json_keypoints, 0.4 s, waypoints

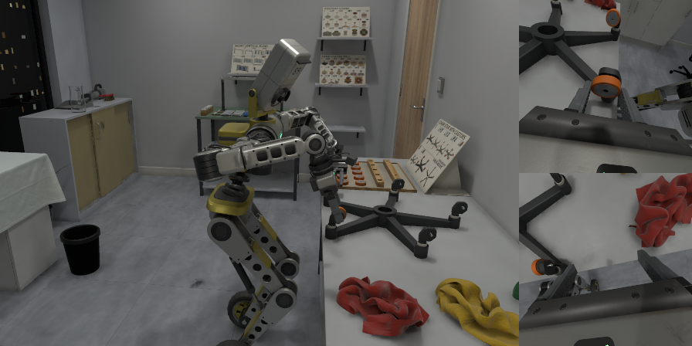R 317 -470 183, 38 0 -93, 0 -100 0, 110. L 331 42 84, -1 -86 -50, -100 1 0, 49. Base. Camera 238 -1546 634, -13 94 -31, 99 14 0
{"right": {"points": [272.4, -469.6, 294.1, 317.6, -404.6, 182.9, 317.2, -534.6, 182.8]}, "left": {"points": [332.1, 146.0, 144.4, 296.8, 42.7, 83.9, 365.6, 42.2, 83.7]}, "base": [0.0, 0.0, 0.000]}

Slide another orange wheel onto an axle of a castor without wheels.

{"right": {"points": [272.4, -469.6, 294.0, 317.6, -404.6, 182.9, 317.3, -534.6, 182.7]}, "left": {"points": [331.4, 137.5, 144.5, 300.9, 34.1, 83.8, 360.2, 33.7, 83.8]}}
